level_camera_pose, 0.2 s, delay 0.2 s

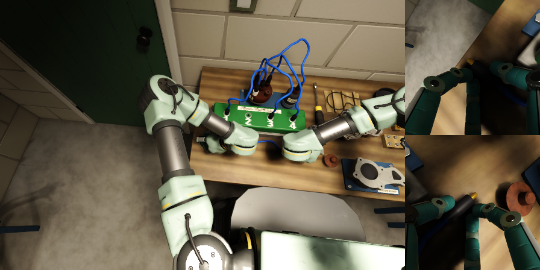R 416 778 245, 59 79 17, 33 -4 -94, 18, tips 0 -34 146, 7 4 147, -8 4 147. L -7 778 292, -54 79 29, 52 4 85, 17, tips 0 34 147, 7 -4 147, -7 -3 147. Base. Camera 796, -1 93 38, 100 1 0
R604694311559579517533496406018t500500500i500500500m500500500 L498695323446579529552504585017t500500500i500500500m500500500 B500500500

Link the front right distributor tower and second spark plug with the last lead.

R603694308562579501511492401016t500502501i499500500m501500500 L499695320439578514531508595017t500501499
